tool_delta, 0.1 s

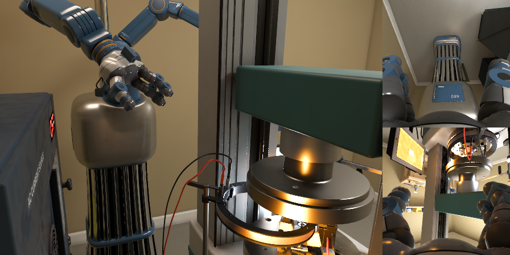R -96 92 622, 66 66 -34, 46 0 89, 99, tips 0 -62 116, 15 60 118, -15 60 118. L 131 123 1499, 0 100 0, 36 0 -93, 115, tips 0 72 116, 15 -71 117, -15 -71 117. Camera 292, 0 25 97, 100 0 0

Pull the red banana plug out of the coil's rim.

R495494503501497502501t500500500i500500500m500500500 L500500500
